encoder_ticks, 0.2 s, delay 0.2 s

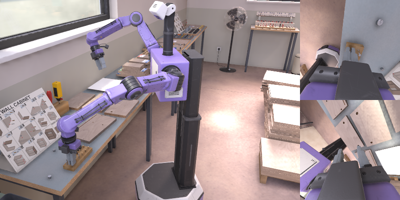R joints 158 21 0 95 29 -95 -12, 455 -271 1083, -27 37 -89, 52 -72 -45, 44. L joints 103 33 23 45 125 73 -148, 620 461 845, 0 0 -100, 88 -47 0, 5. Torso joints 741. Base. Camera 434 1553 1663, -16 -89 -42, -99 17 1
3844,2287,2051,3133,2383,963,1909,44,3224,2424,2314,2565,3471,2882,362,5,741,0,0,2048

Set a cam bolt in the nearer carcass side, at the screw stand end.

3843,2288,2051,3133,2382,964,1907,44,3357,2409,2255,2612,3461,2974,381,0,741,0,0,2048
